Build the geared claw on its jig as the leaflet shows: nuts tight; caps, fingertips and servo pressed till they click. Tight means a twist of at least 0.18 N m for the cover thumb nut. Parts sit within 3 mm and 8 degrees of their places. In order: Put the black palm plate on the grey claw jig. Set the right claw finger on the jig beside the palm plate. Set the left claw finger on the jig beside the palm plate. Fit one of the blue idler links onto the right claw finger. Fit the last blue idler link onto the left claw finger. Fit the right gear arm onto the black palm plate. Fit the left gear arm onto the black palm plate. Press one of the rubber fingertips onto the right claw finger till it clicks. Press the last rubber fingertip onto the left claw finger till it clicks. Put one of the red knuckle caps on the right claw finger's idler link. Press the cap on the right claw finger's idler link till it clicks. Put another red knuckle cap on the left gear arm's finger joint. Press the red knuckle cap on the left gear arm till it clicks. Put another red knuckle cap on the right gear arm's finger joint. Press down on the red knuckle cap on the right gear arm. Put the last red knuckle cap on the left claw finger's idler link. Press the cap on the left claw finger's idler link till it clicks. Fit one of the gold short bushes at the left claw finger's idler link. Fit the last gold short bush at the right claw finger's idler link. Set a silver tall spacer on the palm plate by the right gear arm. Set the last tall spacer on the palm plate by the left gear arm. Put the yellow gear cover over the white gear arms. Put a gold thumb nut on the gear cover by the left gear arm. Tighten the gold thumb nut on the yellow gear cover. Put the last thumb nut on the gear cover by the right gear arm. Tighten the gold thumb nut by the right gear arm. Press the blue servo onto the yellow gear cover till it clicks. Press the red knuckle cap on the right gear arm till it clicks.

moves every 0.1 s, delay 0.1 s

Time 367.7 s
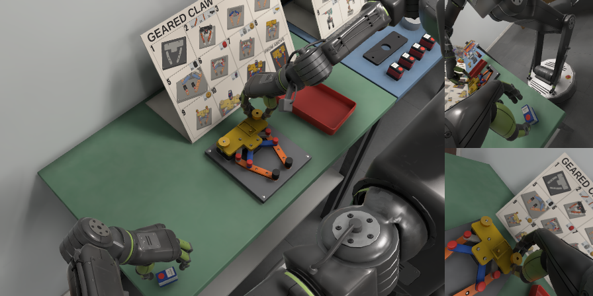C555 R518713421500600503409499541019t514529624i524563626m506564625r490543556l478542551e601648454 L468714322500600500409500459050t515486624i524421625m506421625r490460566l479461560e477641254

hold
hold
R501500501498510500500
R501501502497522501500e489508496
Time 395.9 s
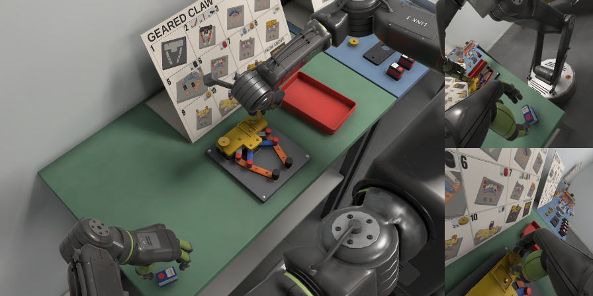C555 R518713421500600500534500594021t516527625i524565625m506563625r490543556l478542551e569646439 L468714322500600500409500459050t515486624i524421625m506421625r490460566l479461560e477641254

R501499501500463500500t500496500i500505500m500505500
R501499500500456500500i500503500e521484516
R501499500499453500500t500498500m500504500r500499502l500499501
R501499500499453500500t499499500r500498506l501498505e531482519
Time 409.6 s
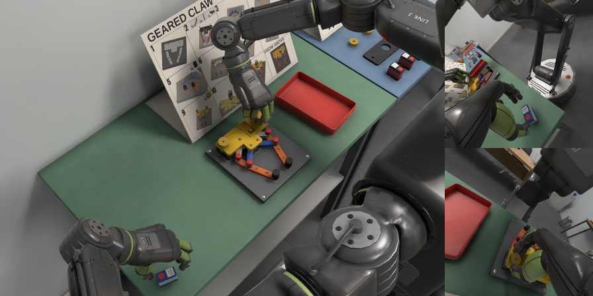C555 R517713421500600500556500417020t515527624i524563625m507562625r490540560l479540554e571645440 L468714322500600500409500459050t515486624i524421625m506421625r490460566l479461560e477640254

R502501500500545500500t502518495m499492497l500501498e538499522
R502501500500546500500t503520494i498491497m499491497l500501498
R502501500500546500500r500501499e538494517
R502501500500545500500l500501499
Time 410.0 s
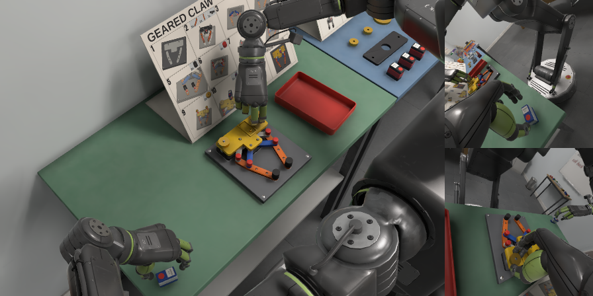C555 R517713421500600500485500401019t514528624i523562625m506561625r490541557l478541552e590643451 L468714322500600500409500459050t515486624i524421625m506421625r490460566l479461560e477640254

R502502500500544501500r500501499
R502502500500541501500e523482508
R502501500500537500500
R502501500501533500500
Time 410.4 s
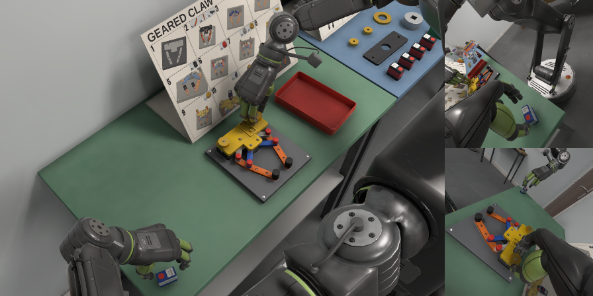C555 R517713421500600500434500425019t515528624i523562625m506561625r490542556l478542551e599638454 L468714322500600500409500459050t515486624i524421625m506421625r490460566l479461560e477640254

R502501499500525500500
R502501499500518500500e486468493
R502501500500515500500
R503501500500514500500e489478493
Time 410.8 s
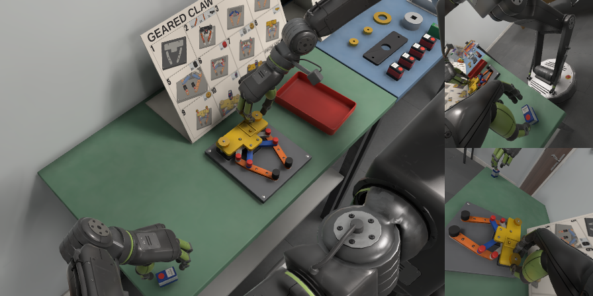C555 R517713421500600500409500459019t515528624i523562625m506561625r490542556l478542551e596621452 L468714322500600500409500459050t515486624i524421625m506421625r490460566l479461560e477640254

R503502499500516499500e502502501
R503502499500519499500
R502502499501521500500
R502502499501526500500
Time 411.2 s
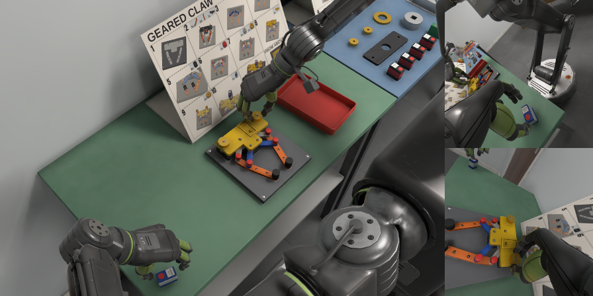C555 R517713421500600499402500480019t514528624i523563625m506561625r490542556l478542551e599623453 L468714322500600500409500459050t515486624i524421625m506421625r490460566l479461560e477640254

R502501499501531500500
R502501499501536500500e493523500
R501501499501539500500
R501501499500541500500
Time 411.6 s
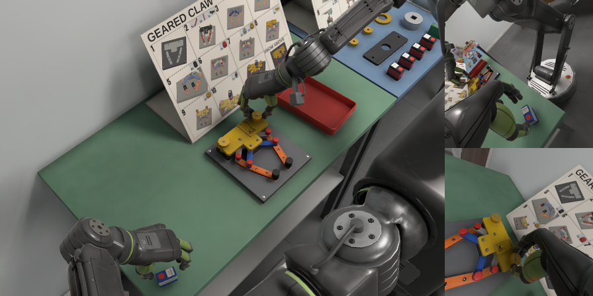C555 R517713421500600500403500526019t515528624i523563625m506561625r490542556l478542551e600635455 L468714322500600500409500459050t515486624i524421625m506421625r490460566l479461560e477641254

R501501499500544500500e468517489
R501501499501546499500
R501501499501546499500e460511482
R501501499501546500500e462508481
